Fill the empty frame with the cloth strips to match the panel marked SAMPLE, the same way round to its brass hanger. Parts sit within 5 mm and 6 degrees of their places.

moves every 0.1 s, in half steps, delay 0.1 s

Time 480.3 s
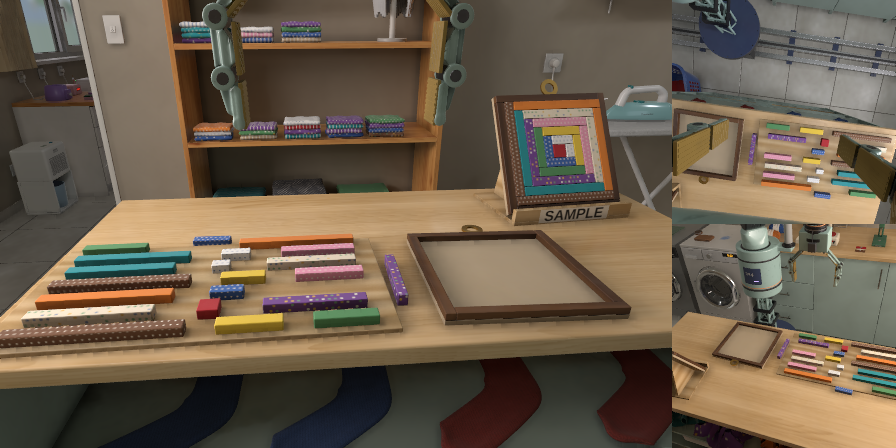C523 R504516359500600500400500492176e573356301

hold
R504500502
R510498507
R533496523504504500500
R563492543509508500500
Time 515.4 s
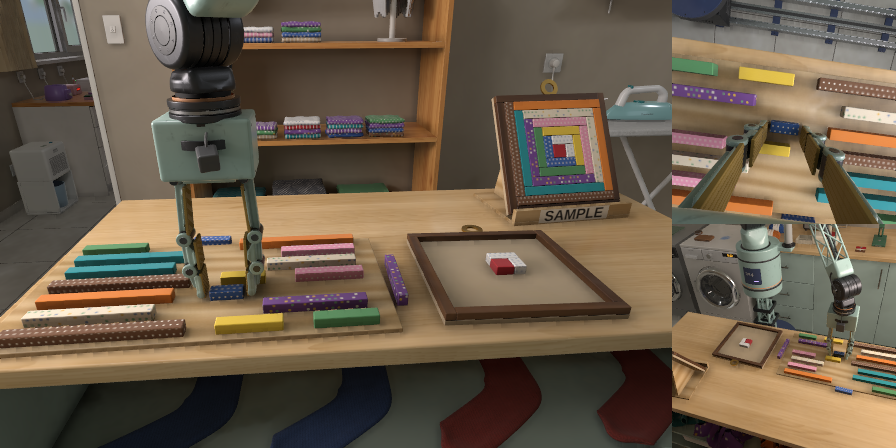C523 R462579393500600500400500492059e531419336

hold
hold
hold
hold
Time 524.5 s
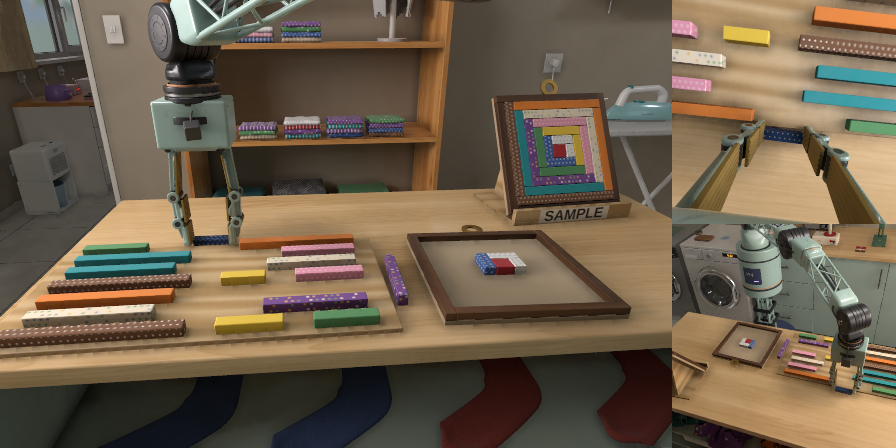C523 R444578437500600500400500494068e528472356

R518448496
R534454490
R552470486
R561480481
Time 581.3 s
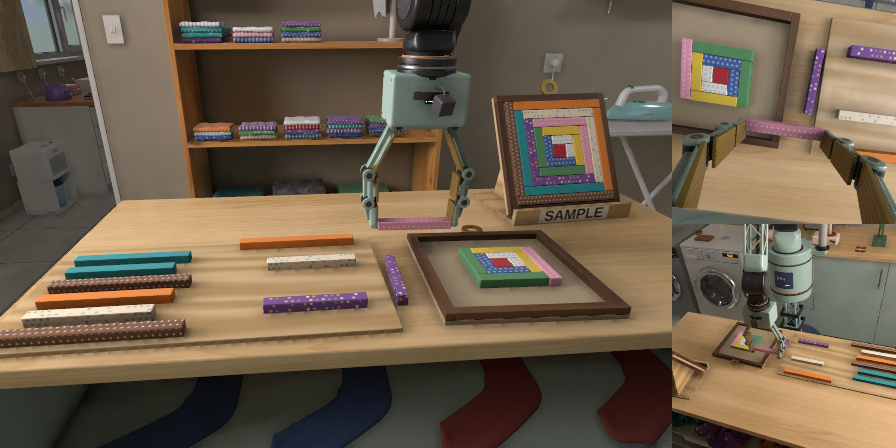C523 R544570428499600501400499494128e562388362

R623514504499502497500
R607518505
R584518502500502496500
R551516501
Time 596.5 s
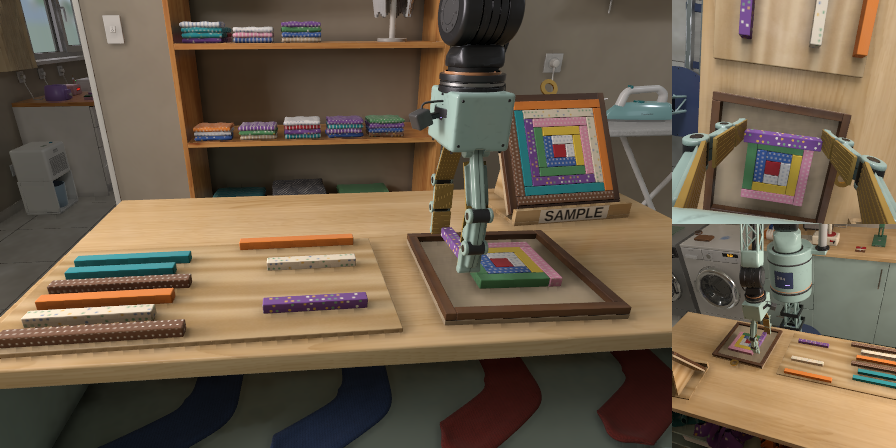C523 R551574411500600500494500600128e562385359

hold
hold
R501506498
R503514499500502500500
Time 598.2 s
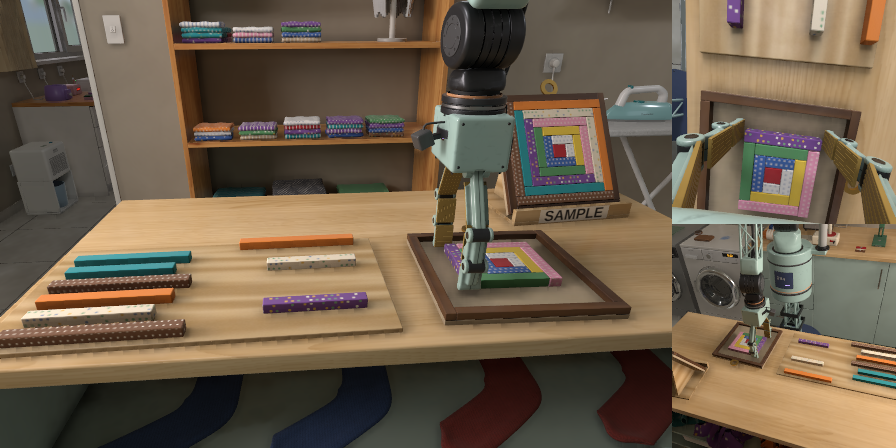C523 R552581411500600500496500600135e563389362

R495464497500496500500
R487460494500490500524
R466466483500472500500
R443474471500454500500
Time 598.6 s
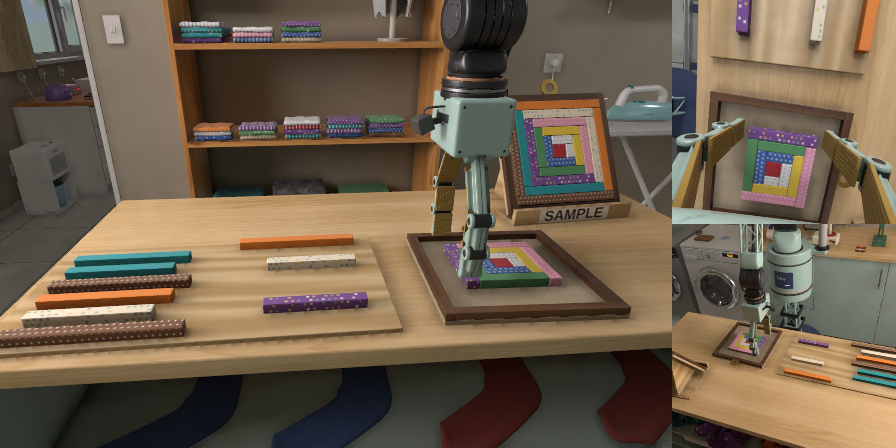C523 R550573410500600500490500599136e561383357

R427484463500442500500
R424490460498438499500
R422496459498436499500
R421500461499436502500
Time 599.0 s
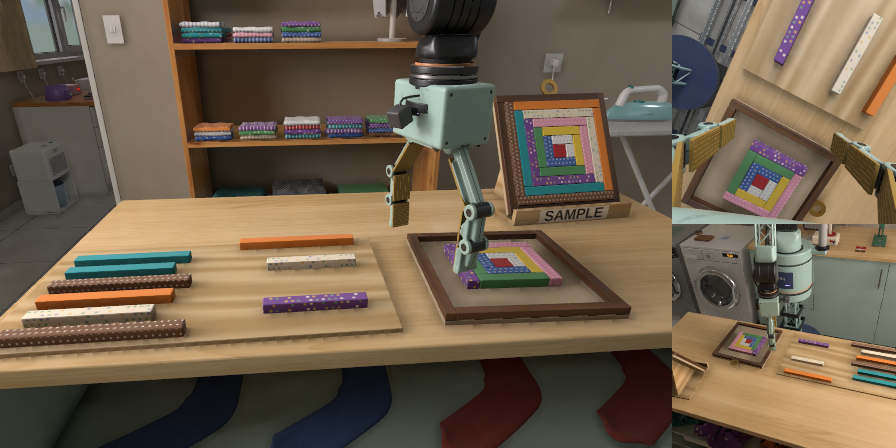C523 R535570402501600500448500586159e549380351

R421500461499438502500
R421500461499438502500
R420502460497438501500
R421506461497438501500
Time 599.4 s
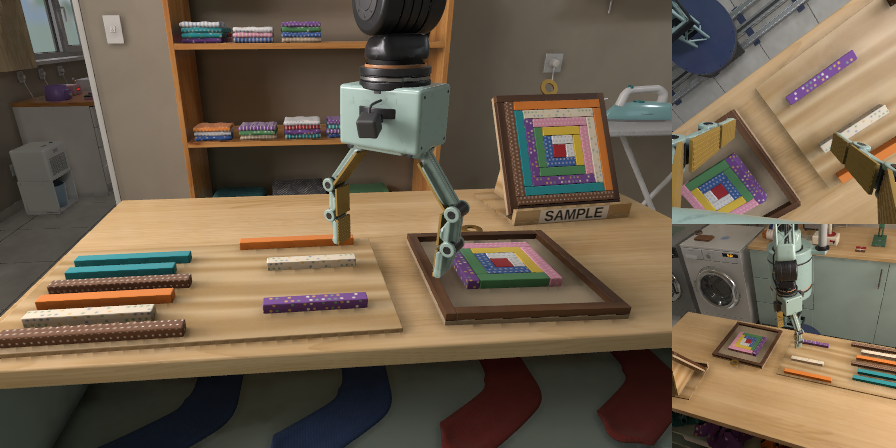C523 R518570393501600501414500552159e537379345

R421512461498438504500
R424516460498440504500
R436520468499448502500
R448522474499458502500
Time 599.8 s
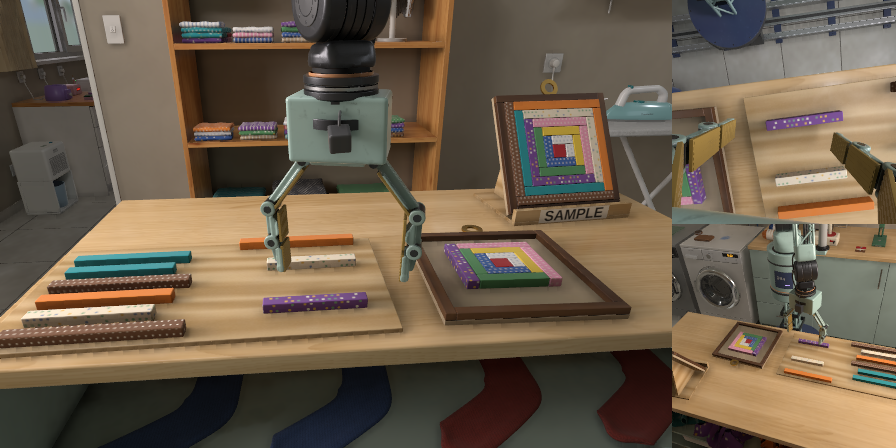C523 R501573385501600501400501508159e525382341

R470518485498474504500
R486512493498490504500
R496506498
hold
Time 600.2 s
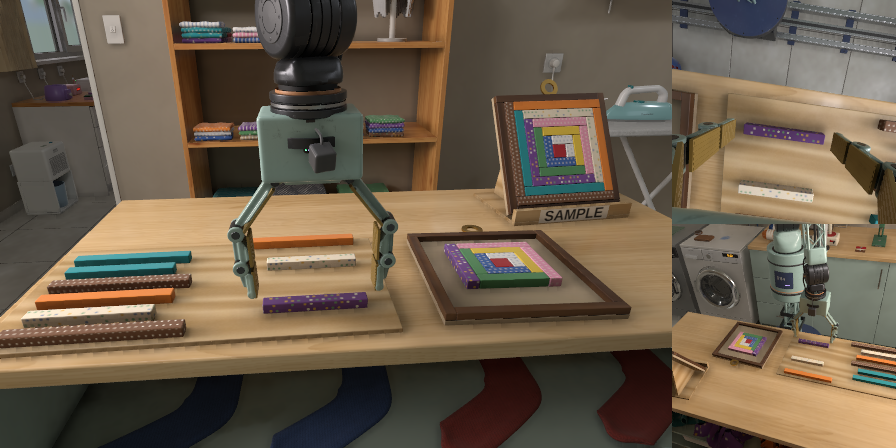C523 R496576382501600500400501491159e521384341

hold
hold
R500508500
R500518500
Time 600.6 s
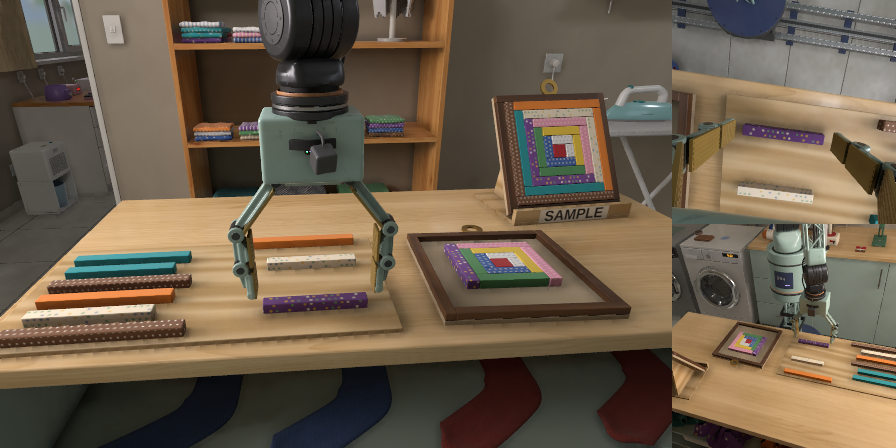C523 R496576382500600500400500492159e522384342

R500524500
R500524500
R500520500
R500516500
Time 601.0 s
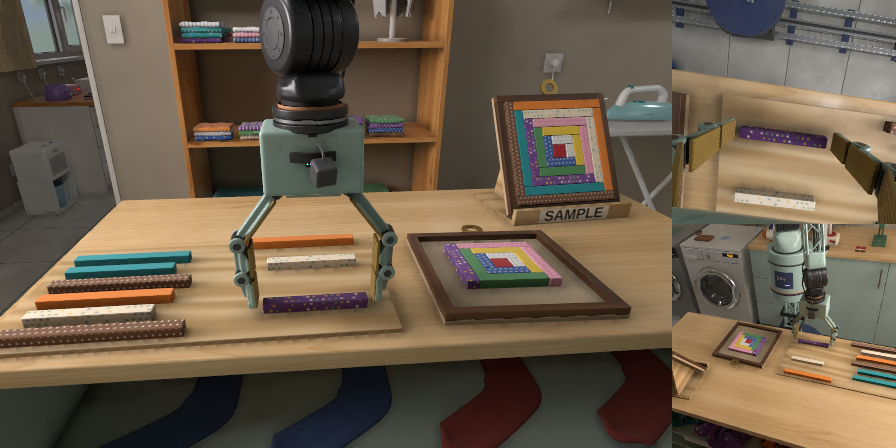C523 R496581382500600500400500492159e520388344

R500508500
R500504500500500500481
hold
hold
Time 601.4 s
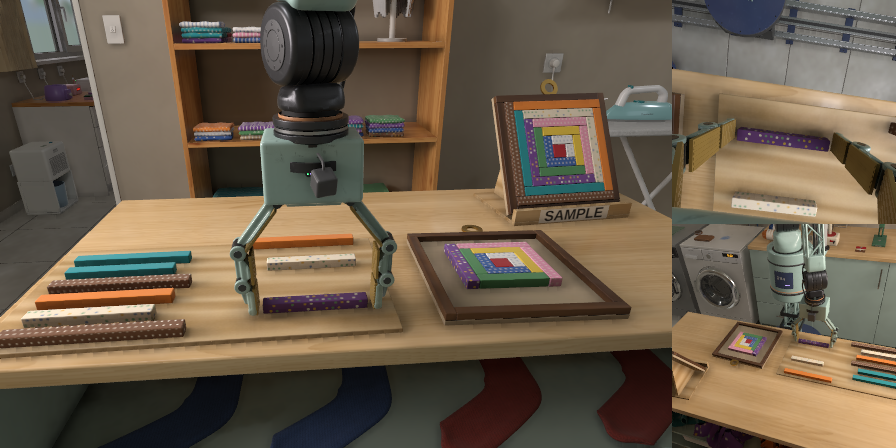C523 R496583382500600500400500492159e520389345

hold
hold
hold
R500498500
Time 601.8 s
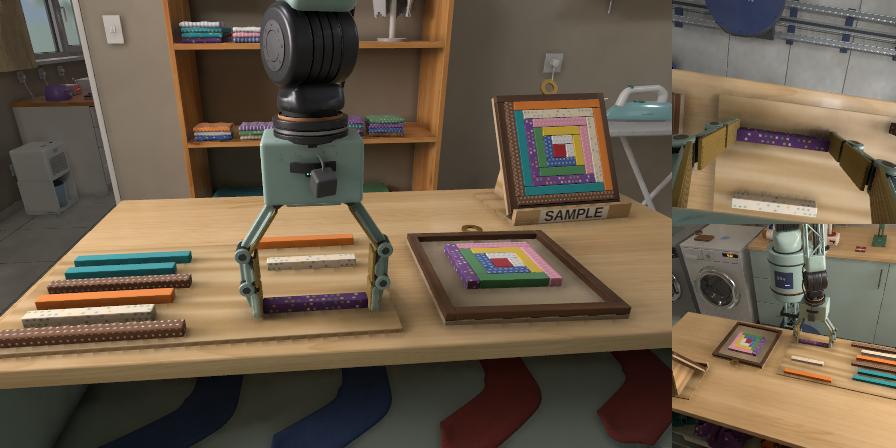C523 R496583382500600500400500492148e519389345

R500488500
R500474500
R507460499
R521454502
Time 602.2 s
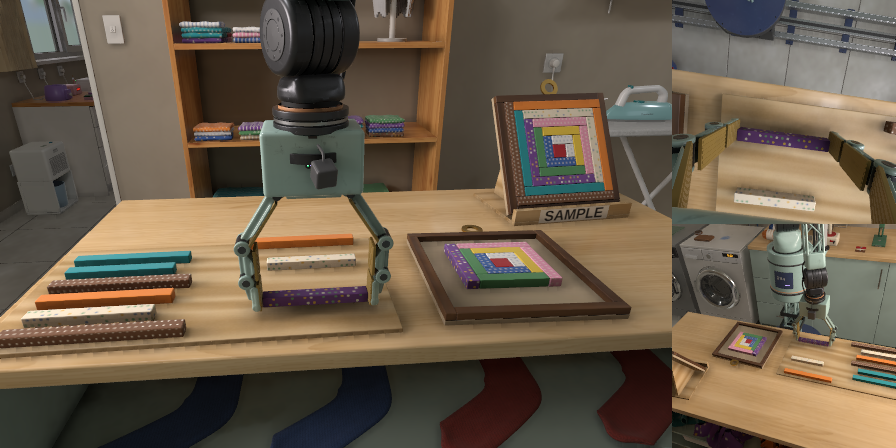C523 R496578382500600500400500492148e521385342

R555460505
R590470512
R614482513500502500500
R623488513
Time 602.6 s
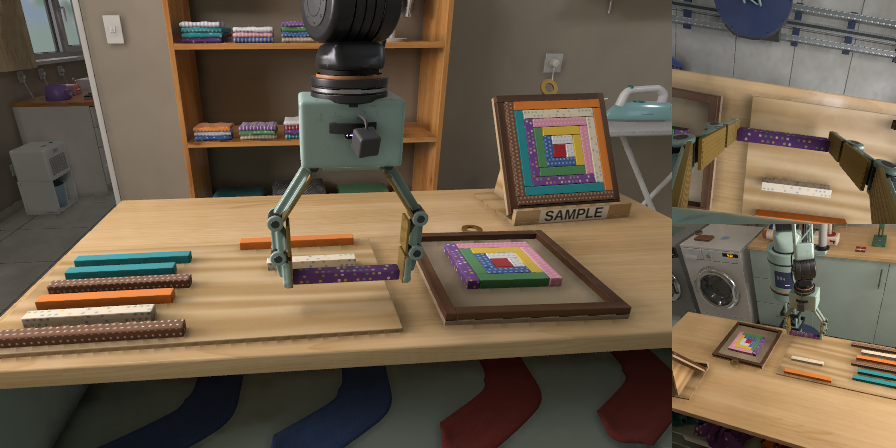C523 R513571384499600500400499492148e535378343

R623496513499504497500
R625500514
R625502514
R625504514500502496500
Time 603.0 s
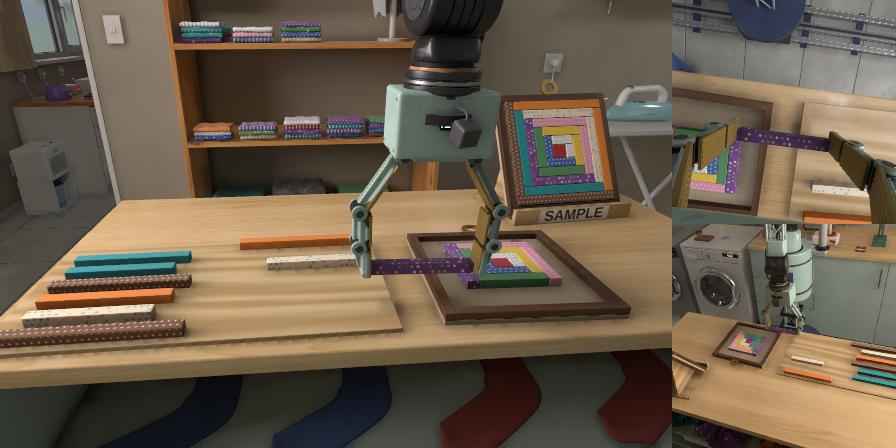C523 R540571387498600500400498493148e554375348

R626512512
R623516513500504496500
R606520511
R583520508
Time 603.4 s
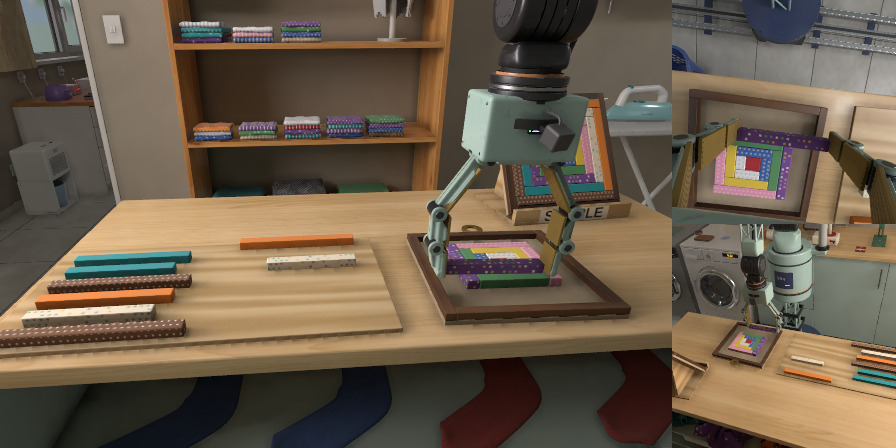C523 R565573389497600500400497495148e572377353

R551516505
R523512503
hold
R500504500
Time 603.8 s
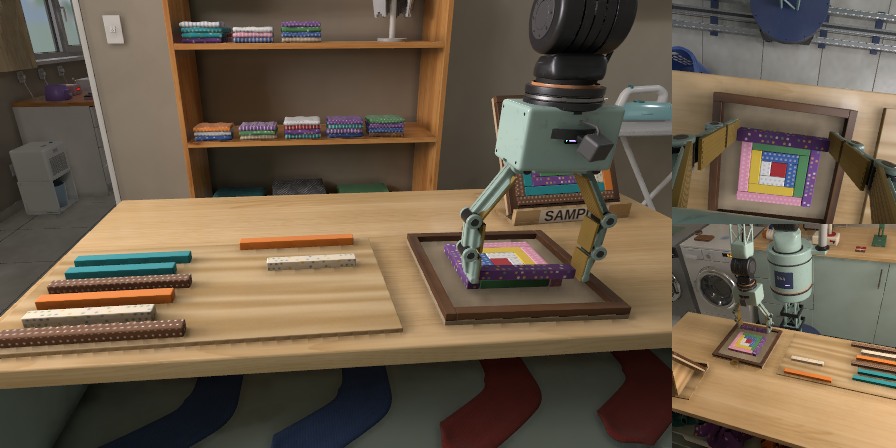C523 R572576390499600500400499496148e577379356

hold
hold
R499506502
R501514503
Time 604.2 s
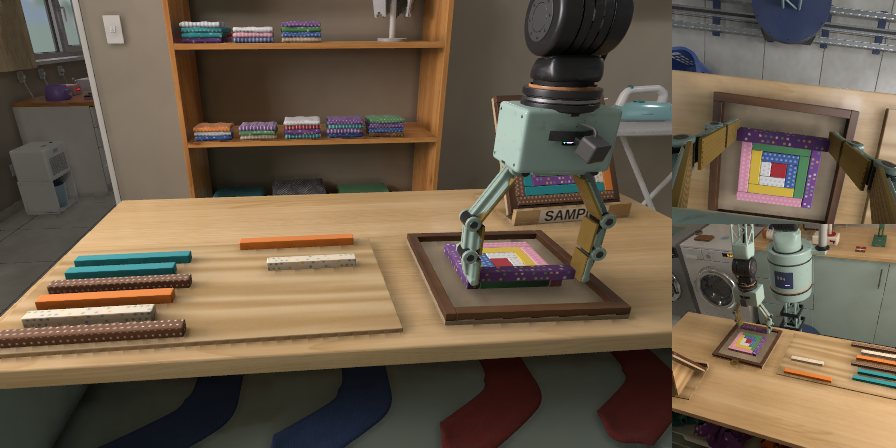C523 R572576390500600500400500496148e576379356

R500522504
R500524504
R500520504
R501516503
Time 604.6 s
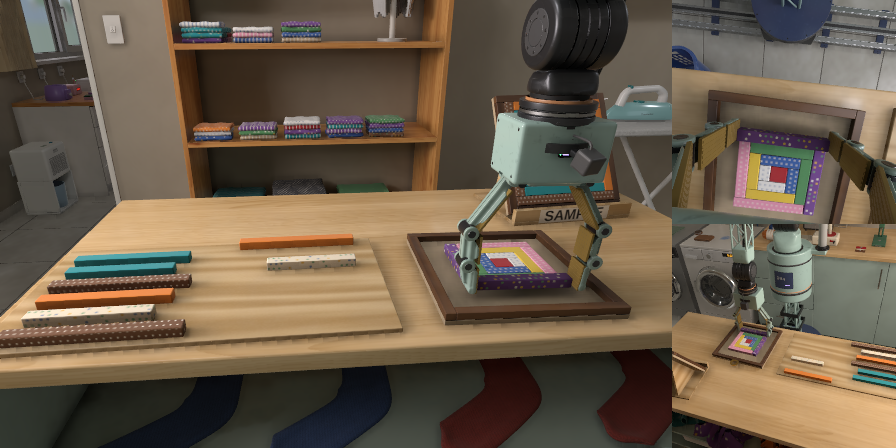C523 R572581391500600500400500496148e576383360

R499508502
R499504502501502498510
R499502502501502498507
R499500502500500500500
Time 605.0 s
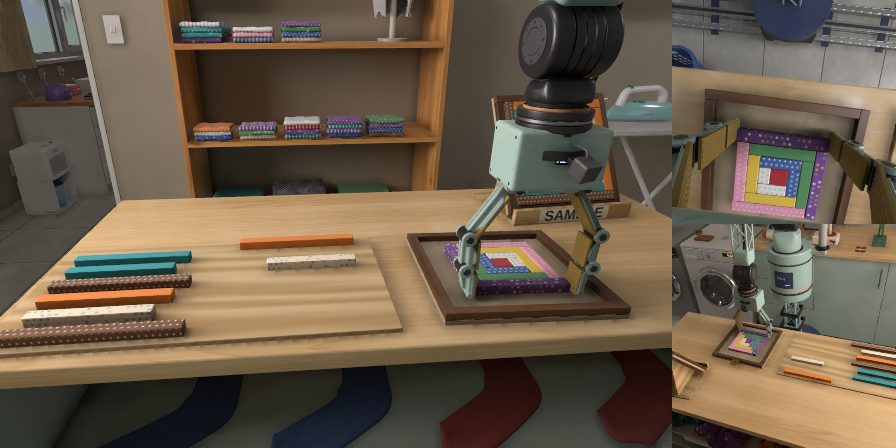C523 R572583391500600500400500497157e575384361

hold
hold
hold
R501490498
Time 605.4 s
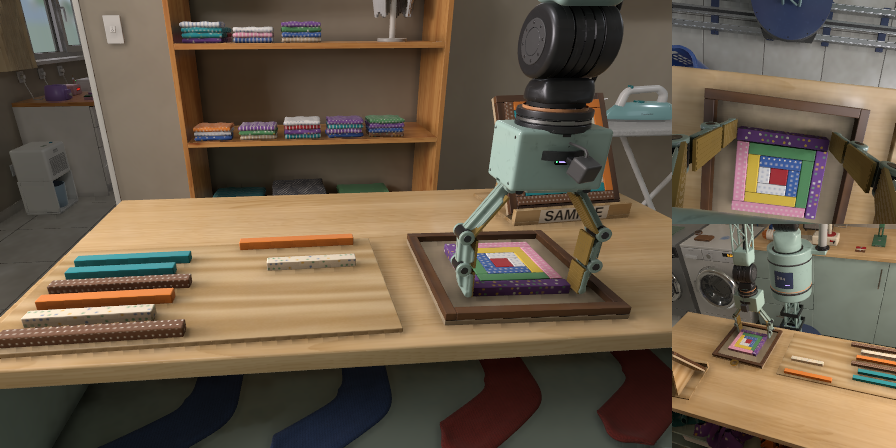C523 R572583391500600500400500496155e575384361

R500476500
R493464501
R481462506500500500504
R452466516
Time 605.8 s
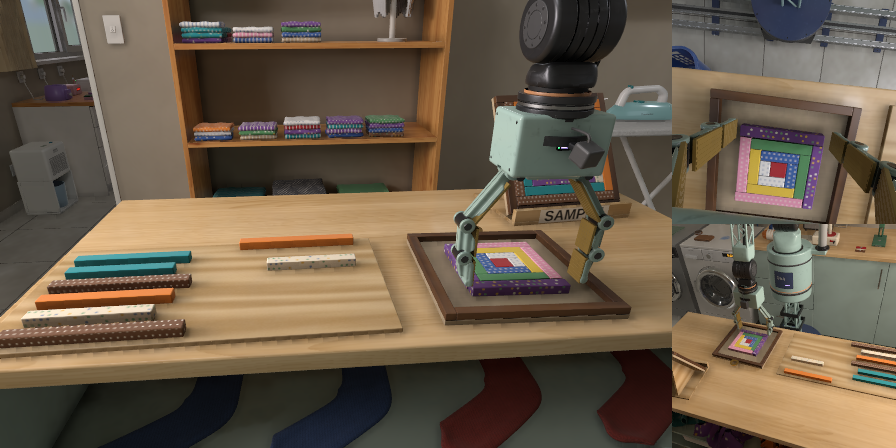C523 R571576392500600500400500496155e575379356

R420474525500498500500
R397486531
R391492535
R391496535499498502500
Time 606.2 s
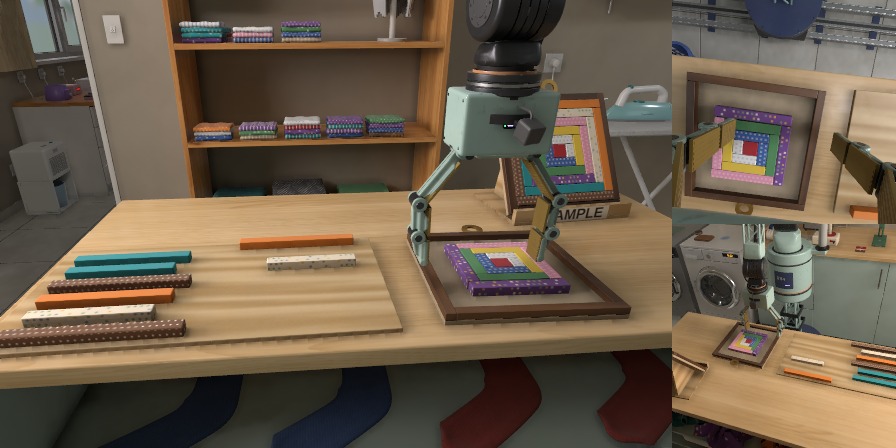C523 R551572398501600500400501495159e561379353

R389500534
R389502534501498503500
R388502536501496503500
R388504536
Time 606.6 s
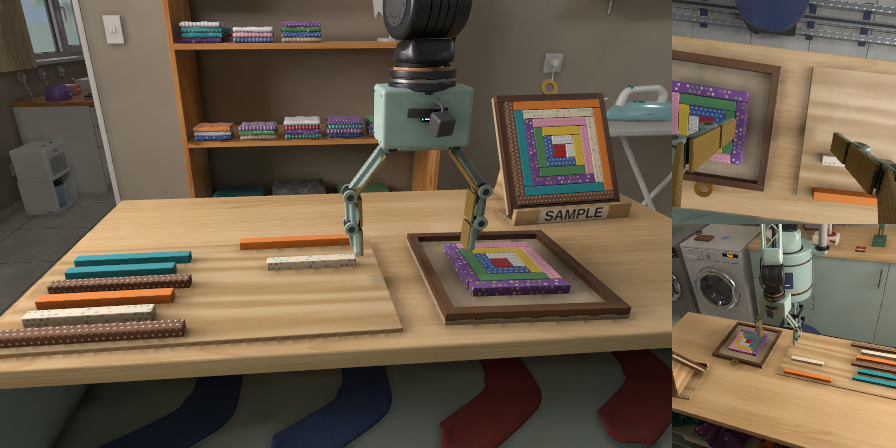C523 R527572405502600499400502494159e545384353

R388506536
R389508534502498505500
R392512533
R407516529
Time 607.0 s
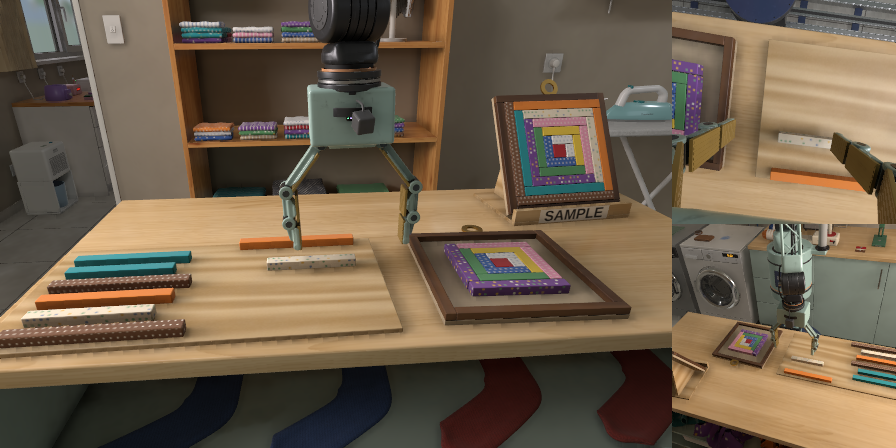C523 R503573413502600499400502492159e531391354

R427518521503498504500
R457514514
R481510506
R496504503
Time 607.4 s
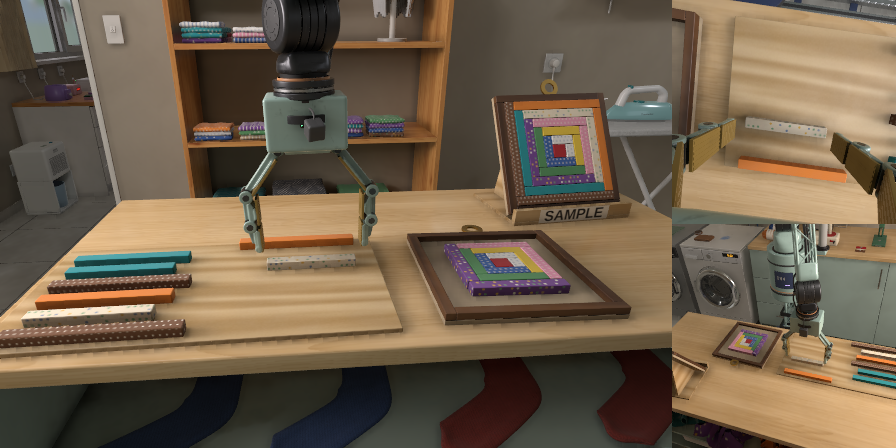C523 R492576416502600499400502491159e525397355

hold
hold
hold
hold
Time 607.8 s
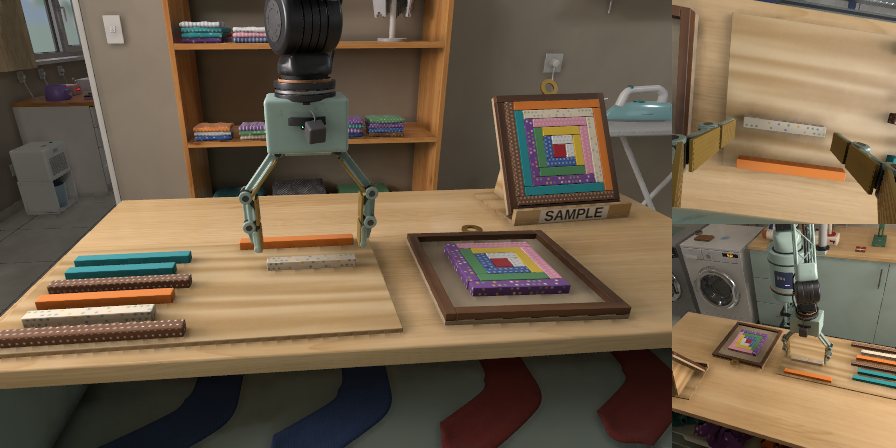C523 R492576416500600500400500491159e525396355

R500510500
R500518500
R499526502
R500524500
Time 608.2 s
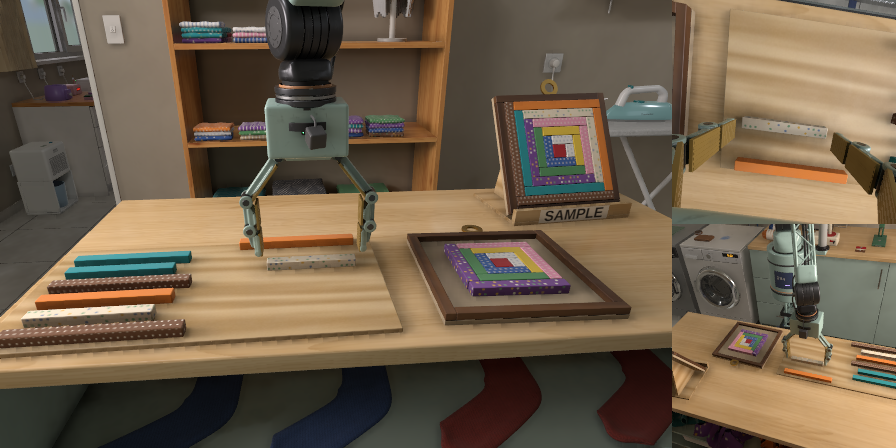C523 R492579416500600500400500491159e525399356

R500520500
R500514500
R500508500
R500504500500500500481
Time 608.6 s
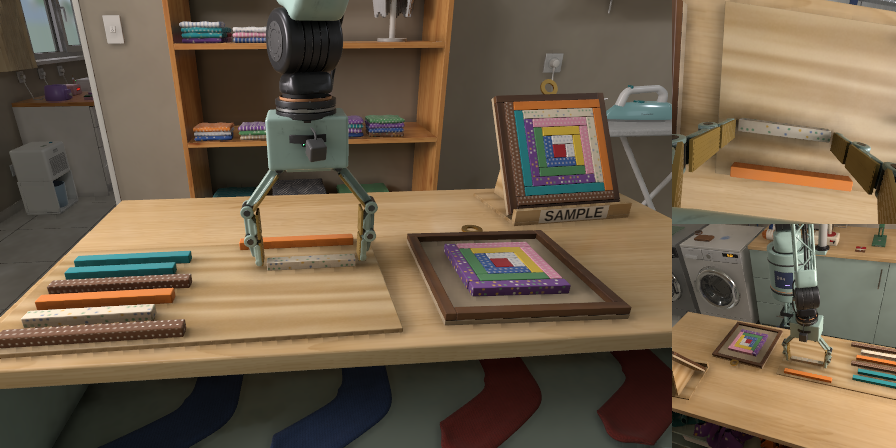C523 R492583416500600500400500491159e524401358

hold
hold
hold
R500498500
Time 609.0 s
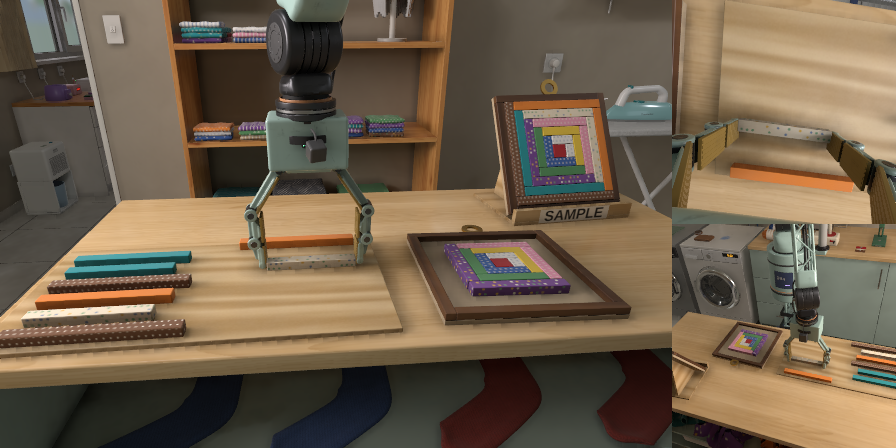C523 R492583416500600500400500491148e524401358

R500488500
R500474500
R507460499500502500500
R521454499500508500500
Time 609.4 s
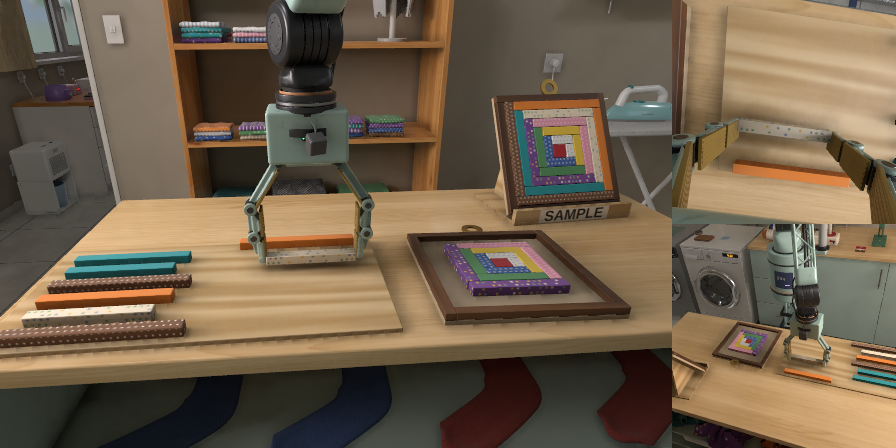C523 R493578416500600500400500492148e525397356

R555460496500524500500
R590470494497540501500
R614482495497550501500
R623488495498554499500
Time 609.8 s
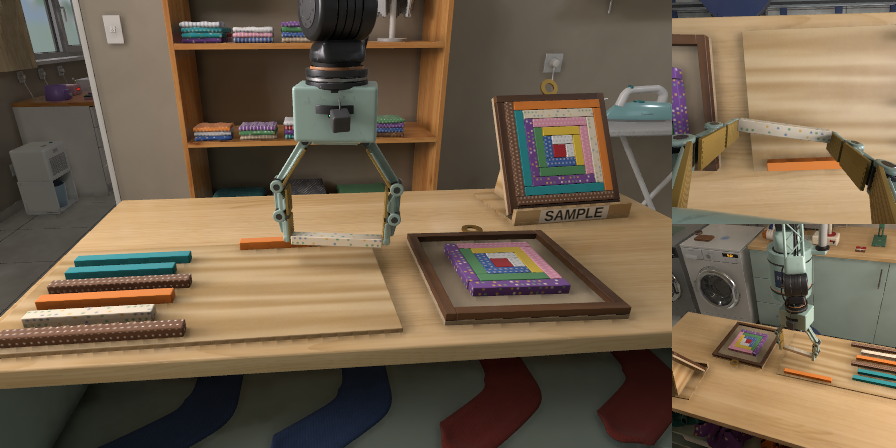C523 R510571415499600501402499519148e537389354

R624496493499556497500
R624498493497556496500
R624500493497554496500
R624502493497554496500
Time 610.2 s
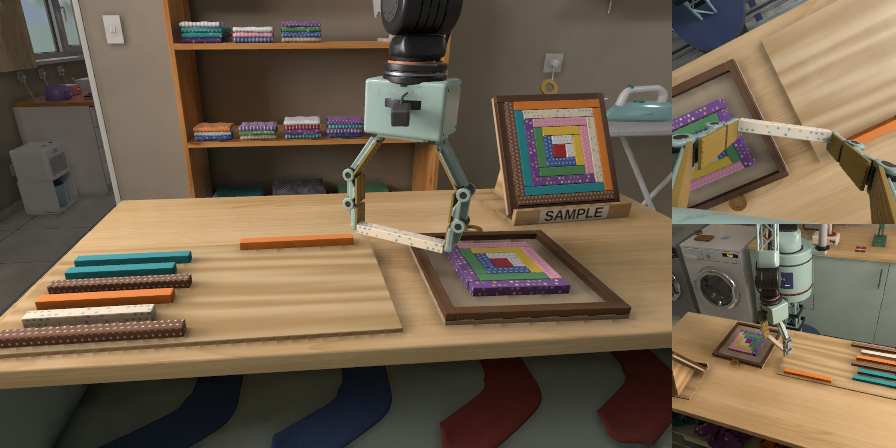C523 R537570414498600500418499557148e555384356

R624500493499554497500
R624500493500554496500
R625502491498556495500
R624506493497556496500
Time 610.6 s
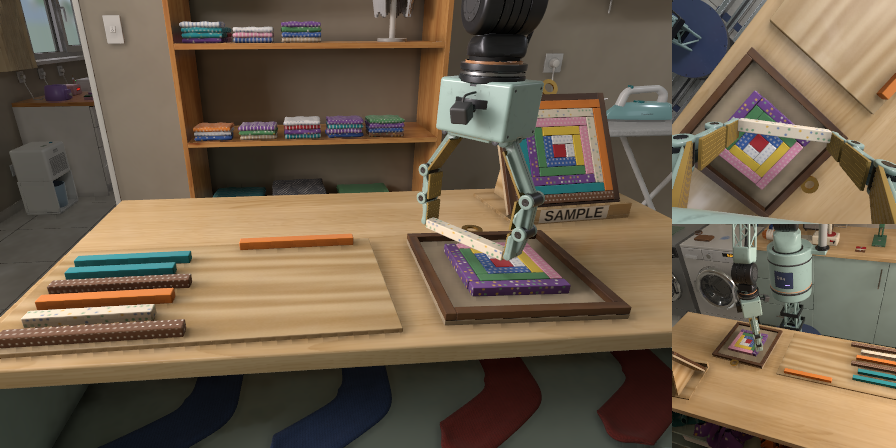C523 R564570412498600501448499586148e572381358

R626512494497554496500
R622516494499552497500
R604518494500546496500
R583520495500536496500
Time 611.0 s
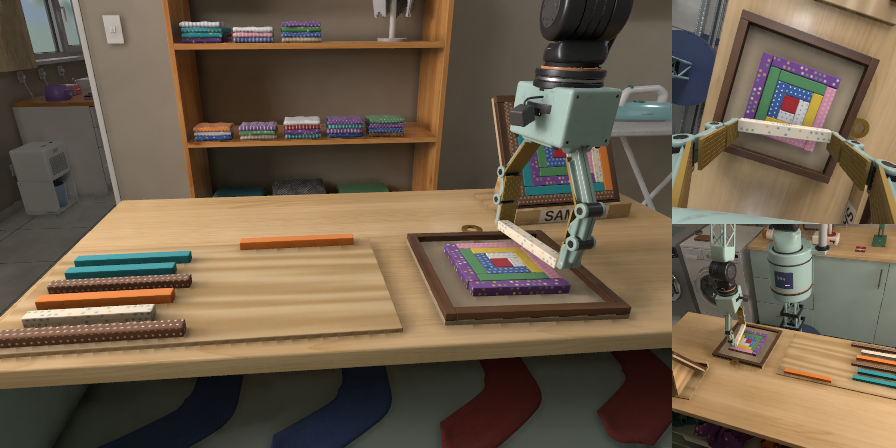C523 R589573411498600500485500599148e590382360

R551516496500522496500
R523512498500510496500
R504506500
hold
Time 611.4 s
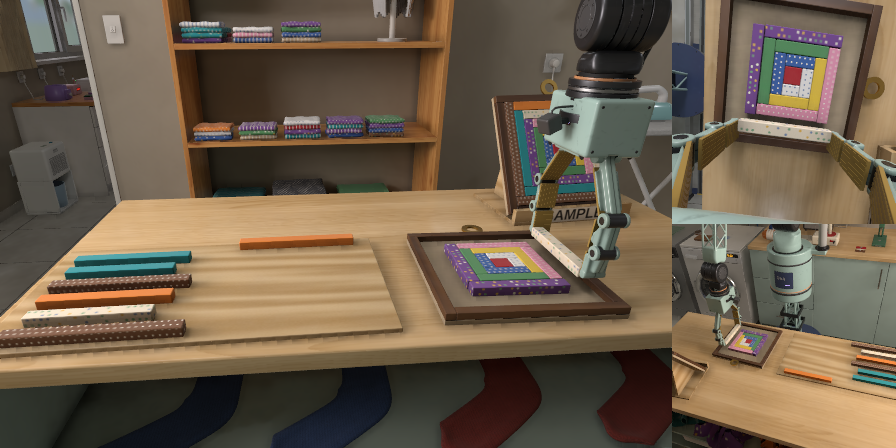C523 R596576410499600500496500600148e594384361

hold
hold
R499508502
R497516501
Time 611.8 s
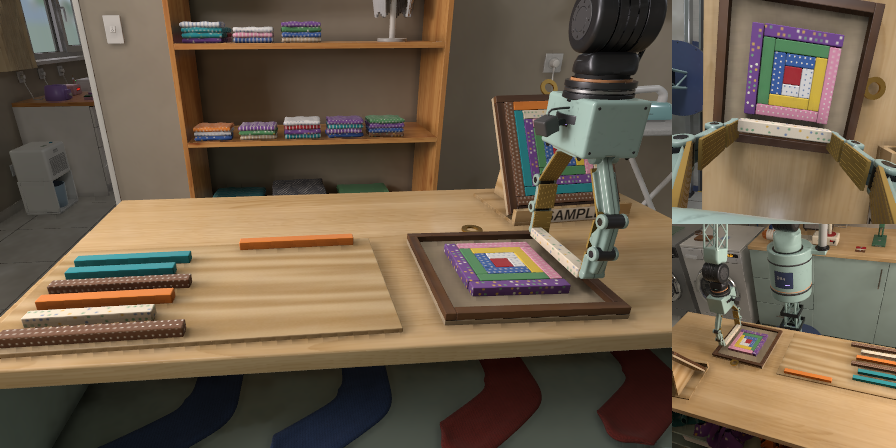C523 R596577410500600500495500600148e594385362

R496524500500502500500
R496526498
R496522500
R497514501
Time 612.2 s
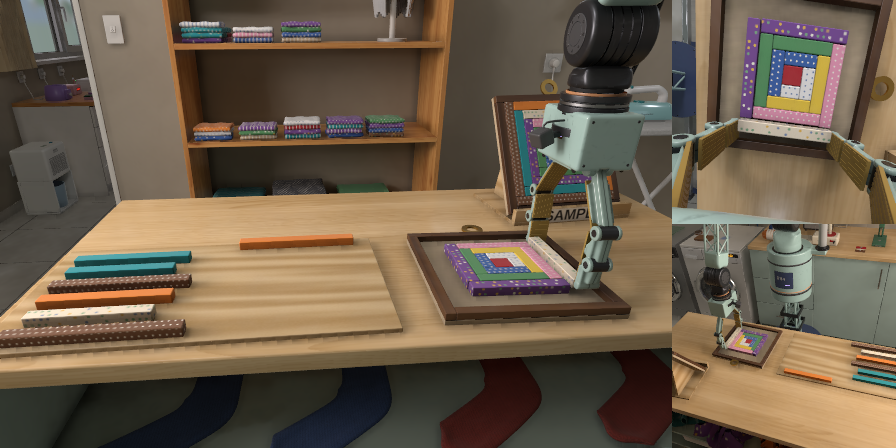C523 R595582410500600500496500600148e593388365

R498508499
R498506499500500500510
R498502499500500500507
hold
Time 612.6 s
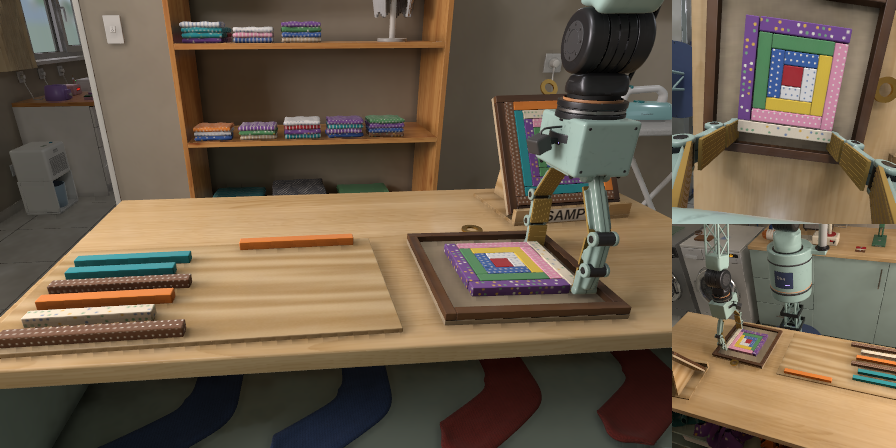C523 R595583410500600500496500600150e593389366

hold
hold
hold
R500488500
R500476500
